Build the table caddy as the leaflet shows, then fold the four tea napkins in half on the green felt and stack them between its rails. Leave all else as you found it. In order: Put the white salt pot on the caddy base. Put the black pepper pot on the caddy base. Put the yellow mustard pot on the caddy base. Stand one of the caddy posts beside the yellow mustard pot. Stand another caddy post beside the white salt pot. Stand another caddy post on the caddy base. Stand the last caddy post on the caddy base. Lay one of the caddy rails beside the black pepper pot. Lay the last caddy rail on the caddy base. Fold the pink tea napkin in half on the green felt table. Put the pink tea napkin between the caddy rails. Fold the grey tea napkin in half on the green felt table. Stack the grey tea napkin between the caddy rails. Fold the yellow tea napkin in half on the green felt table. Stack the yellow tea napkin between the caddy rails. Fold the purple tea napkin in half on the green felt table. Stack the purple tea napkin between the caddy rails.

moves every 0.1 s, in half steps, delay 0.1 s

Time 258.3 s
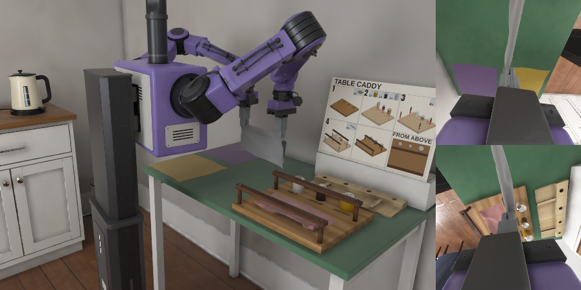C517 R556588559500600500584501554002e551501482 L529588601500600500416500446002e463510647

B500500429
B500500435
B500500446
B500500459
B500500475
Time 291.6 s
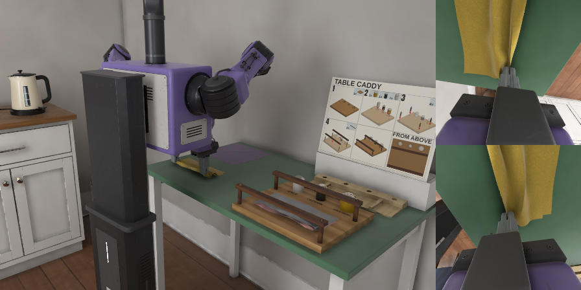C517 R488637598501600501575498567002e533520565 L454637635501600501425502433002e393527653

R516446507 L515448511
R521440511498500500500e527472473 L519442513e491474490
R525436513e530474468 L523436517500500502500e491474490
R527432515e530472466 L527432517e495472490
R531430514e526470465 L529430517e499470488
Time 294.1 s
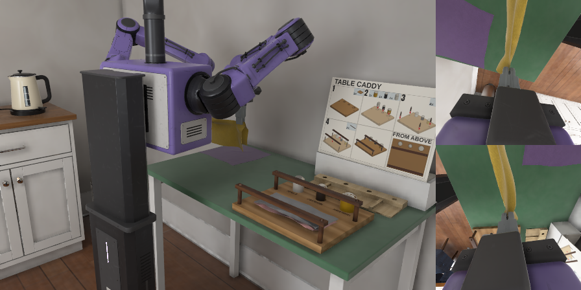C517 R523587604500600500566500575002e556503532 L486587636500600500434500425002e408501643

hold
hold
hold
hold
hold
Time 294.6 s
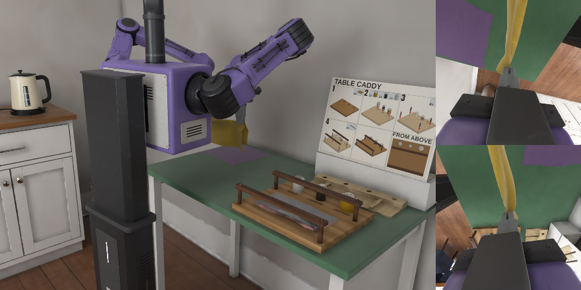C517 R523587604500600500566500575002e556503532 L486587636500600500434500425002e408501643

hold
B500500498
B500500491
B500500478
R502502498 L500500500 B500500463
R504502496 L502500500 B500500450
B500500439
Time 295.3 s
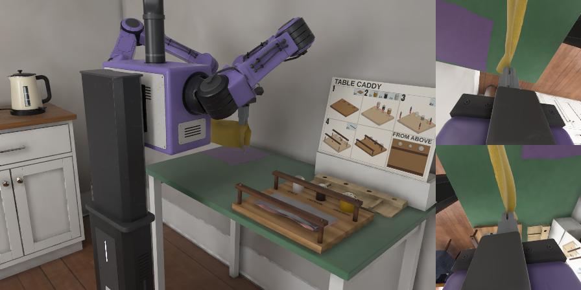C517 R527587599501600500570500572002e556503526 L491587634500600500430500429002e414501645

R504500496500502500500 L502500500 B500500431
B500500425
L500500500 B500500422
R500502498 B500500421
B500500423
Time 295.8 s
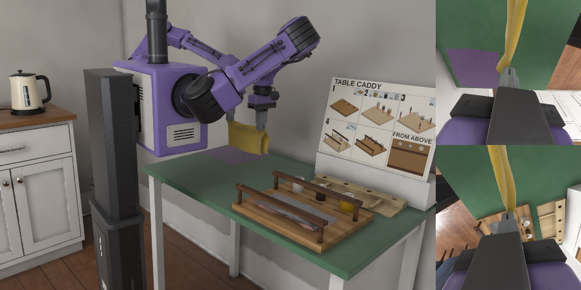C517 R542587576500600500586500552002e552503498 L516587619500600500414500448002e444501649

B500500428
B500500434
B500500443
R498500502 B500500454
L498500504 B500500467
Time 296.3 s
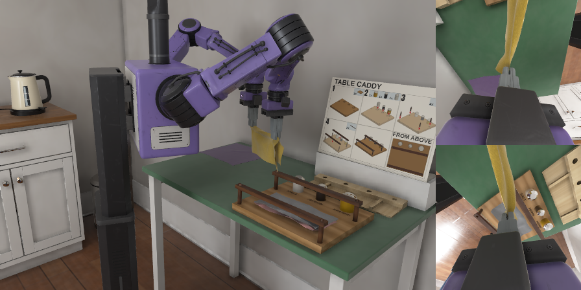C517 R550587550500600500596500529002e540503472 L536587598500600500404500471002e474501645

L498500506 B500500481
hold
R498502504 L496500506
hold
L498500504
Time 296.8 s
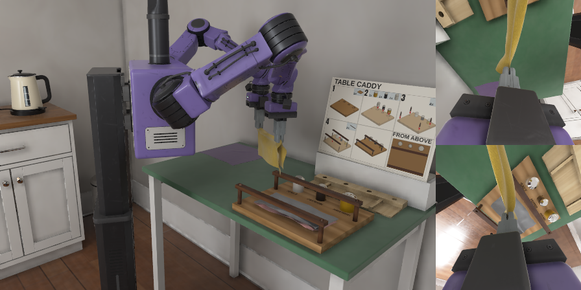C517 R551587544500600500597500522002e536503466 L540587592500600500403500478002e481501643

hold
hold
R500500500 L500500500500500500500
hold
hold
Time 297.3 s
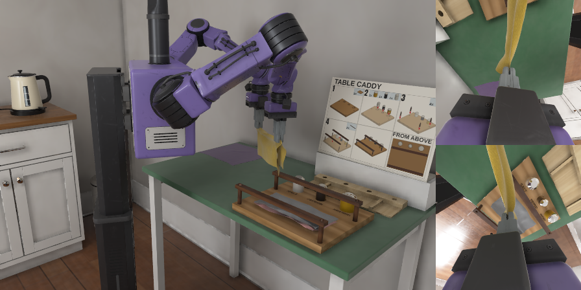C517 R551587544500600500597500522002e536503467 L540587592500600500403500477002e481501643

hold
hold
hold
hold
hold
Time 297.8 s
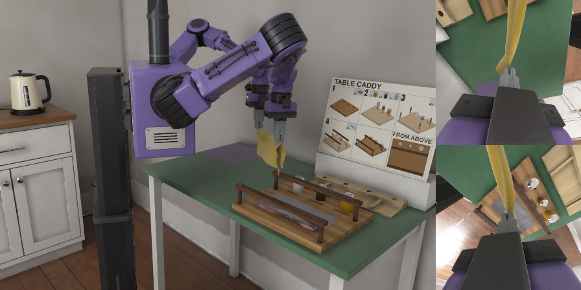C517 R551587544500600500597500522002e536503467 L540587592500600499403500477002e481501643

R510500493500496500500 L506500494500498500500
R521500487500494500500 L511500485500494500500
R537502478500490500500 L521500473500490500500
R549504471500486500500 L528502462502486500500
R564504463500482500500 L538502452502482500500
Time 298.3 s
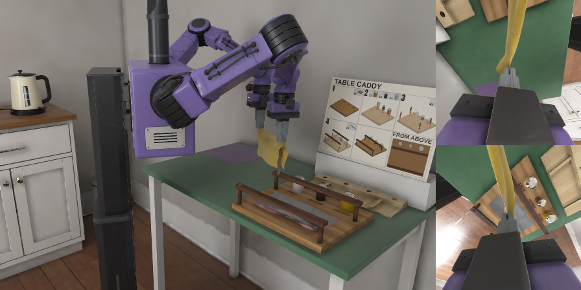C517 R554587543500600500597500525002e537504465 L541587590500600499403500474002e483500641

R576502458500478500500 L543502442500478500500
R584502454500476500500e512536469 L547502437500476500500
R586502453500476500500 L549502435500476500500
R586504453500478500500 L551502435500476498500e549506439
R586504453500478498500 L551502433500476498500
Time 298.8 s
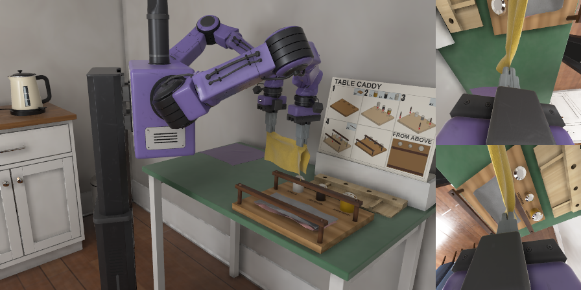C517 R570588534499600500591501541002e539511459 L551588578499600500408500460002e493498629

R586502453500476498500 L551504433498476498500
R584502454500476498500 L550504431498476500500
R582504454500476498500 L548504431498476500500
R578506456500476498500 L547504433500476500500
R566510458500478498500e510532495 L539508438500478498500
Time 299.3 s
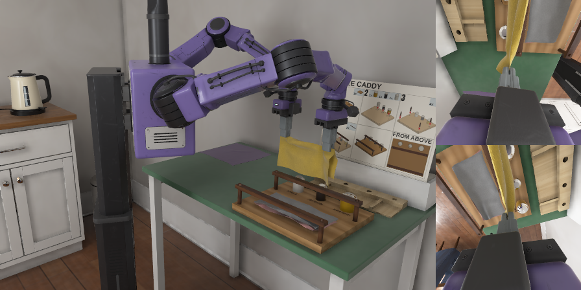C517 R589588524499600500583500556002e542517456 L562588564499600500417499444002e503501614

R550512463500480498500 L527512445500480498500
R530518466 L513520451
R512522469 L500524458
R495526472 L488530467
R483532475 L479532473
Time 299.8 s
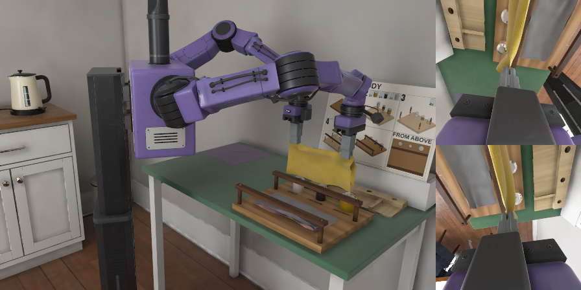C517 R599592516500600501575500566002e543522455 L567592553500600500425500434002e508504603

R475534477 L475534475e506508492
R473534477 L473534475
R473534477 L473534475
R473536477 L473534477
R473536475 L473536477
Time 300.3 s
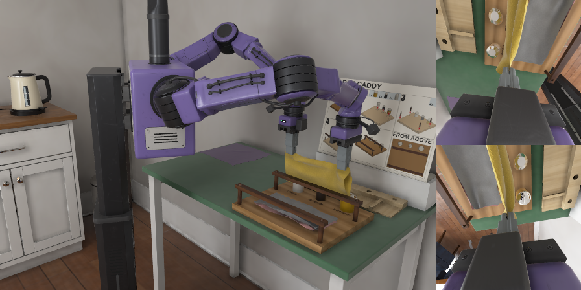C517 R595599511500600500575499566002e541524448 L563599547500600500425500434002e509506600

R473536475 L473536477
R475534477e490518470 L473536477
R475536477 L475536477
R475536479 L475536477
R475536477 L475536479
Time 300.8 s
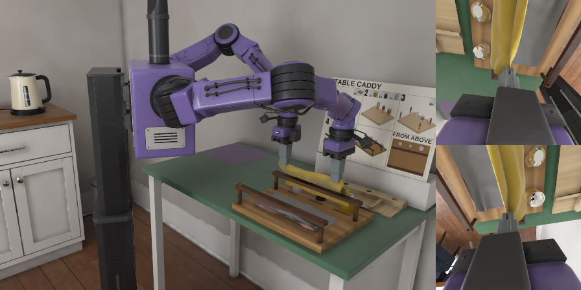C517 R589607505500600501575499566002e539527442 L557607542500600500425500434002e510507596

R475538477 L475536479
R475538479 L475536479
R475536479 L473538477
R477536479 L475536479e507516482
R475534477 L475534479
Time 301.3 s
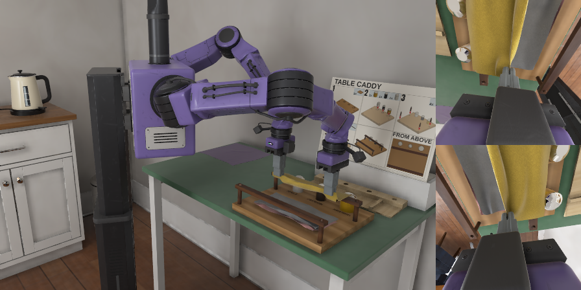C517 R583615501500600501575499566002e537530437 L551615537500600500425500434002e511509591

R475532479 L475532479
R475530479 L475530479
R475528479 L475528479
R477526479 L477526479e505516488
R477524479 L477524481e510522495
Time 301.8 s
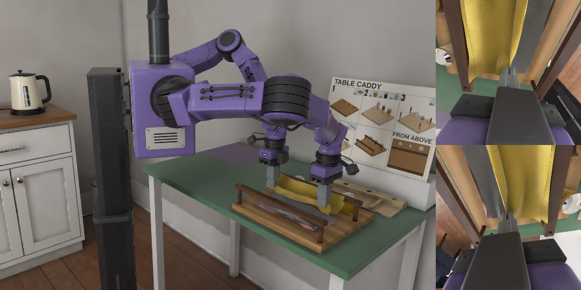C517 R578622496500600501575499566002e535532433 L546622532500600500425500434002e512512586

R479522481 L477522481e510524501
R479520481 L479520483e508520498
R481516483 L479518483e506516496
R481516483 L481516483e506516496
R483514485 L481514485e506516498
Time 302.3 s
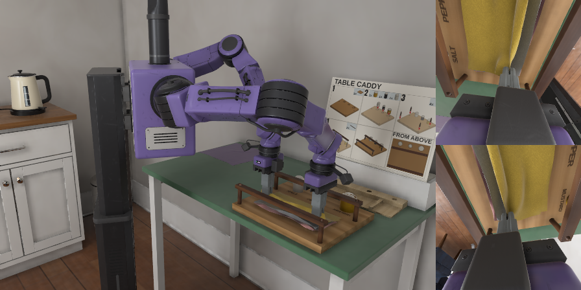C517 R573627492500600501575499566002e532534429 L542627528500600500425500434002e514516585

R485512487 L485510489e506516500
R489508491 L487508491e506516504
R492506494 L492506494e506514506
hold
R498500498
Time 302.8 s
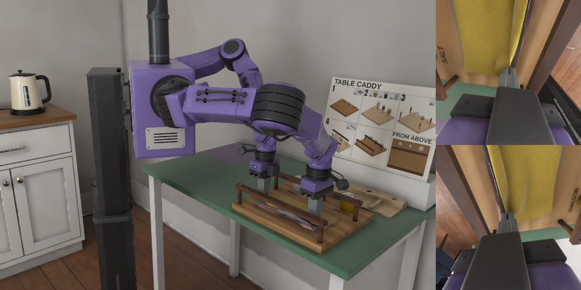C517 R571629489500600501575499566002e530535426 L538629525500600500425500434002e515520585

L500500500
hold
R500500500
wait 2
R498500498498500500515 L498500498500498500515
R494500494 L494500496e502508504
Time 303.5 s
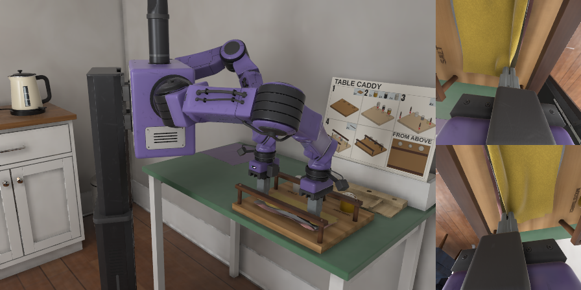C517 R570629489500600501575500566002e530535426 L538629525500600500425500434002e516520585

R492500492 L492498492e504512508
R492498492 L492498492e505512510
R494496496 L494496494e502506506
R496494498 L496496498
hold
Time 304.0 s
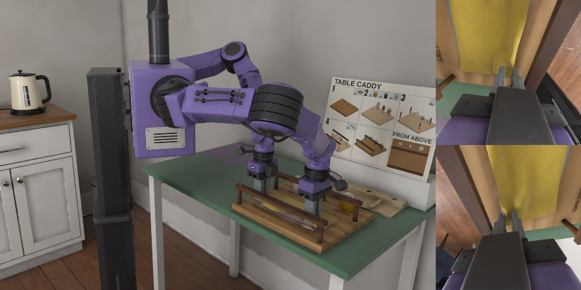C517 R569629488500600500575500566017e529535425 L537629524500600500425500434017e516522586

L500496500
hold
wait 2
R500494500 L500496500
R500490500 L500490500
R500482500 L500482500
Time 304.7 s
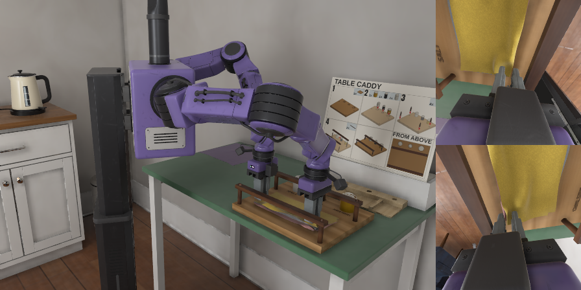C517 R569629488500600500575500566017e528535425 L537628524500600500425500434017e516521587

R502476502500498500505 L500476502500502500505
R504470504 L504472504
R506466508502500500508e496496496 L506468508500502500508
R511466509 L511466509
R513466513500500500507 L513466511500500502507
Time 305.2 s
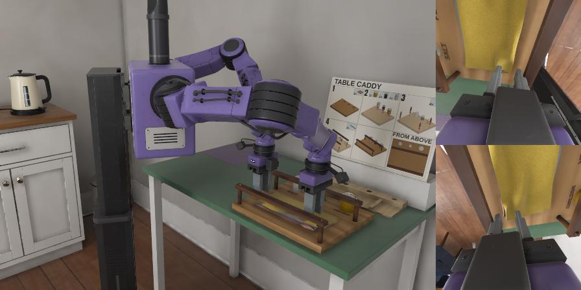C517 R569623488500600500575500567030e527534424 L537623524500600500425500434030e515518588

R515470513 L515470513
R515474513500500500503 L515474513500500500503
R513480511 L513482511500500500500
R508486508 L508486508
R504492504
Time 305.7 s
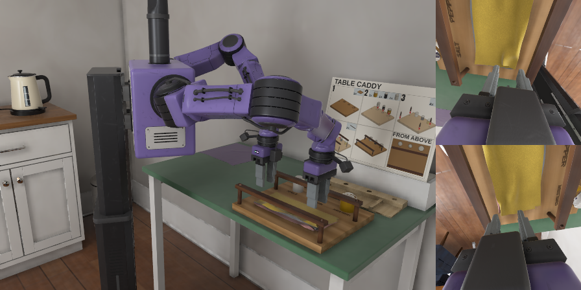C517 R572617491500600500575500566040e529532425 L540617527500600500425500434040e514515592

L502496502
hold
hold
R500504502 L500504500e502508504
R500510502500500500503 L502510500500500500503
R502518504 L504518502
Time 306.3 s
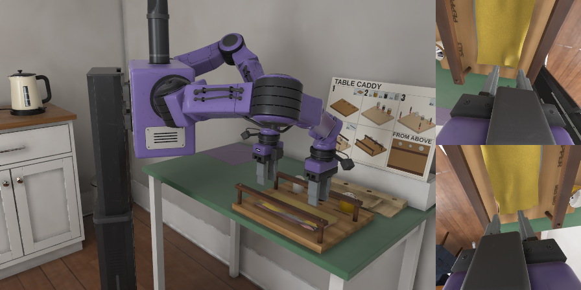C517 R573616491500600500575500566040e529531426 L541616528500600500425500434040e514515592

R504524506500498500503 L506524502500498500504
R506532508 L508532502
R509538510500500500503 L508536502
R506540508498500500500 L508540504
R506538508 L508538504500500498503
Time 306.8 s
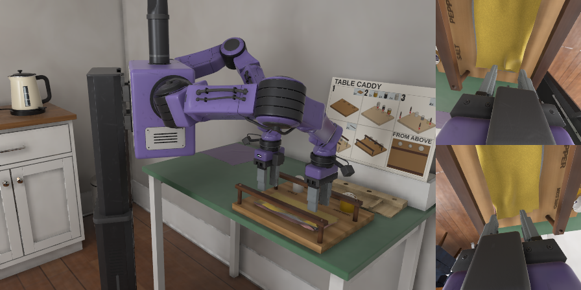C517 R574622493500600500574500567049e531533428 L542622528500600500425500434047e516519591

R504536506 L506536502
R502534506 L504534502
R502528502 L502528500e506522498
R500524500 L500524500
R500516500 L500518500
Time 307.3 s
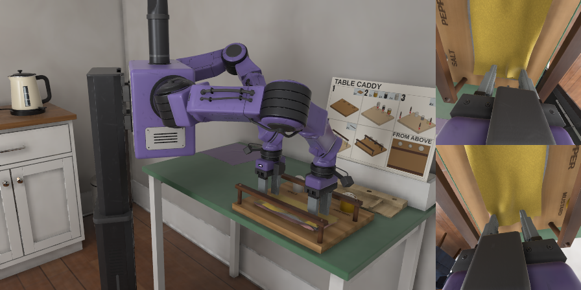C517 R575630494500600499574500567049e535535432 L544630528500600500425500434050e517524589

R500512500 L500512500
R500506500
L500502500
hold
hold
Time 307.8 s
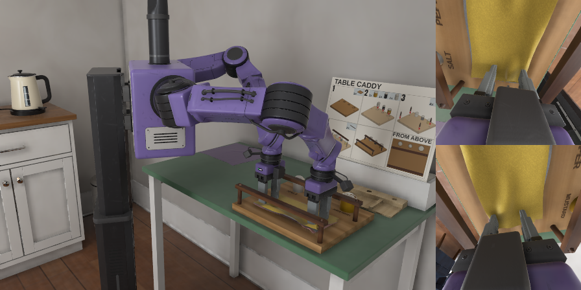C517 R575632494500600500574500567049e535536433 L544632528500600500425500434050e517526589

hold
R500500500
R500502500 L498502500
R500504500 L500504500
R500506500
L500504500
R500504500 L500504500
R500504500 L498506500
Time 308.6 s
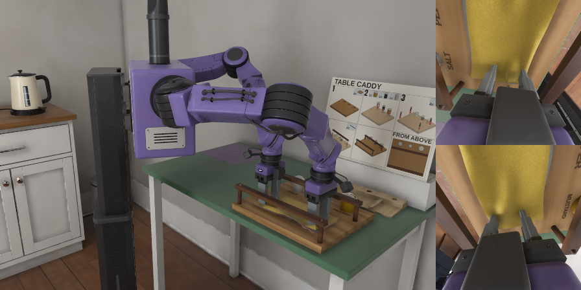C517 R575633494500600500574500567049e535536433 L544633528500600500425500434050e518526589

R500504500
R500504502500500500504 L500504502500498500504
R500506502 L502504504
R502506504500500500503 L504504504500500500506
R502506504 L504506504
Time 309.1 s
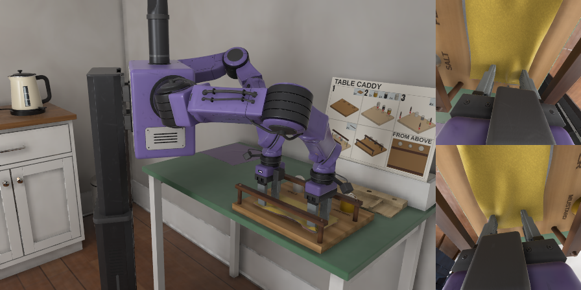C517 R575634494500600500574500567056e536537433 L544634528500600500426500433058e518527589

R504504504500500500504 L506506504500500500505
L506506504
R504502504500500500503 L506504506500500500504
R504502504
R506504504500500500503 L506504506500500500504
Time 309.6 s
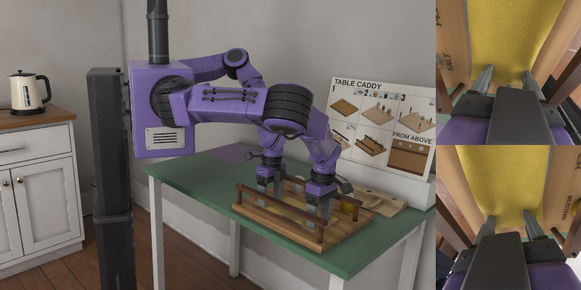C517 R576635495500600499574500567063e536537434 L545635529500600500426500433067e518527589

R504504504 L506504506
hold
R502504502
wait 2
R502498500 L502500502
R502494500 L502494502
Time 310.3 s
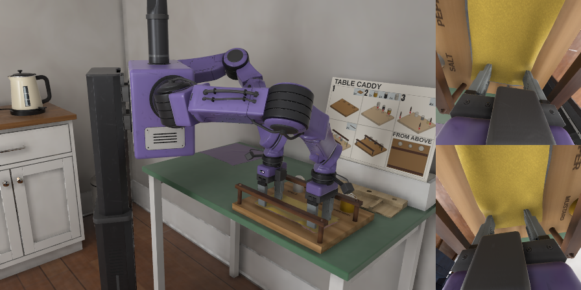C517 R576635495500600500575500567066e537537435 L545635530500600500426500433071e518528589

R502486500 L502486502
R500478500502500502497 L500478500500500500497
R500466502 L498468500
R500458502 L498460502500500502500
R500450504 L498452504
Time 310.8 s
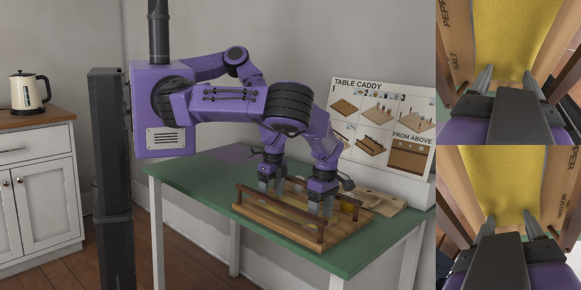C517 R577631495499600500575500567063e536535434 L546631530500600500426500433068e517525590

R502446504500500500495 L500444508498500502495
R502440506 L499438510e489464527
R504434506500500500494 L497434512500500500495e487462529
R504428508e490478493 L497428514e485460529
R504426508500500500496 L497428516500500500495
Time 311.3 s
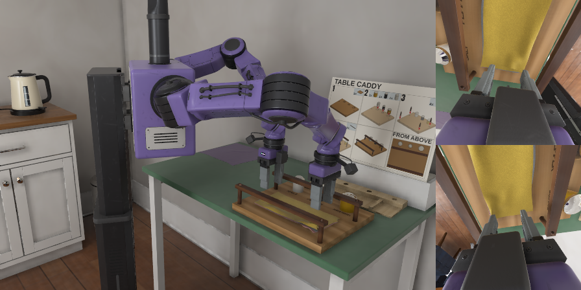C517 R577619496500600501575500567052e534530432 L545619532500600499426499433058e515518595

R503432510 L497432516
R502442508 L497442514500500500495
R502456506 L499456512
R502468504 L498468508
R502480502 L500482504
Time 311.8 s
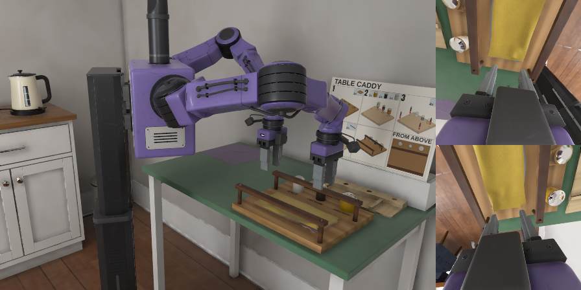C517 R578605498500600501575500567048e532525431 L545605535500600499426500433048e511509600

hold
L500498500
hold
hold
B500500503
B502500511
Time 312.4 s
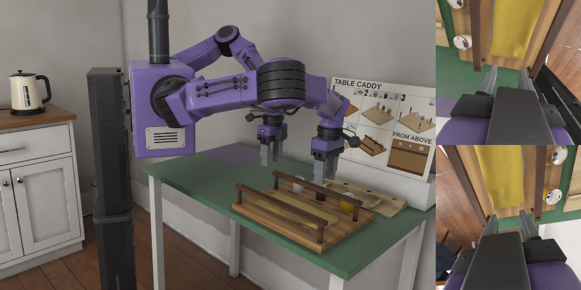C517 R578603498500600501575500567048e532524432 L545603535500600500426500433048e511508601

B504500524
R502500504 B505500537
B506500549
R500500506 L500500504 B508500559
R498500504500498500500 B510501567
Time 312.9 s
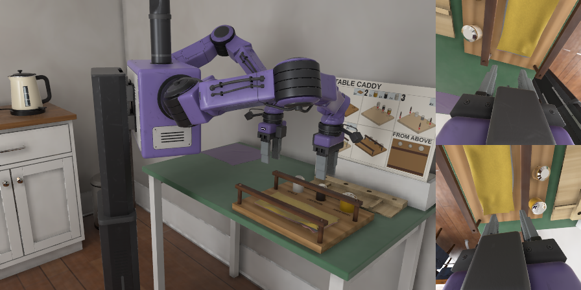C517 R583603511500600501568500574048e543524441 L546603545500600500432500426048e505508607

B511501574
L500500504 B511501578
R500500502 B511501580
B512501580
B512501577
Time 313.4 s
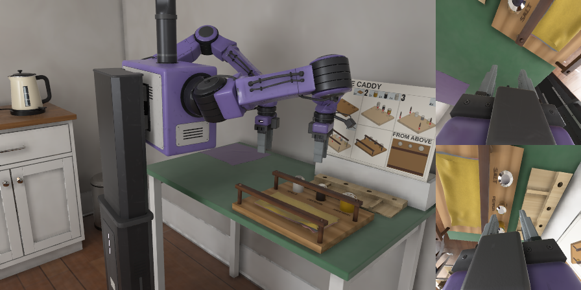C517 R588603551499600501545500589048e568524473 L543603574500600500454500411048e488508623

B511501573
L500500498 B509501567
B508501559
B507500548
R500498496 B505500536
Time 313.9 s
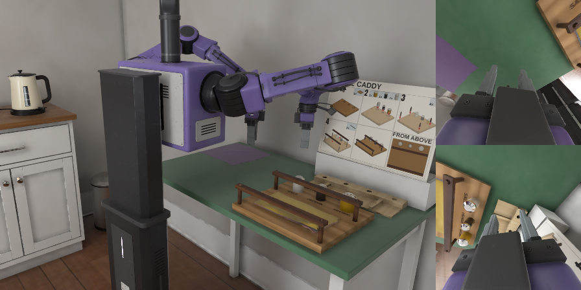C517 R583603589499600500521500598048e584524508 L534603600500600499478500402048e468508633

B503500524
L502500496 B502500512
R502500496
hold
R500500498
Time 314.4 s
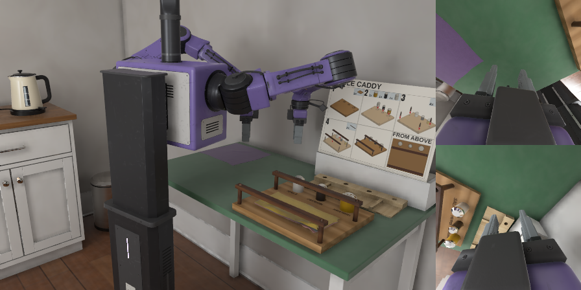C517 R579603600499600500513500599048e587524519 L530603607500600500486500401048e461508635

hold
hold
hold
hold
R494504506500504500500 L497504512500504500500
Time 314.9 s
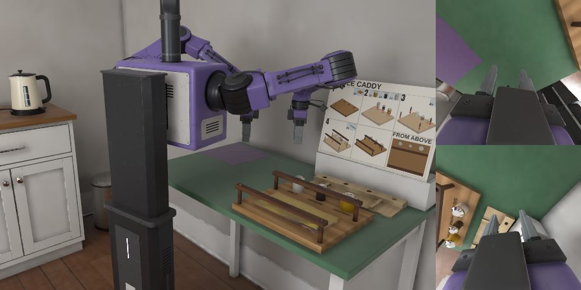C517 R579603599499600500513500599048e587524519 L530603606500600500486500401048e461508635

R489508517500508500500 L491508526500506500500
R479514529500512500500 L485514549500512500500
R472518540500516498500 L479518567500516500500
R465526550498522498500 L473526588500522500500
R459530560500526498500 L469530602500524500500e455534552
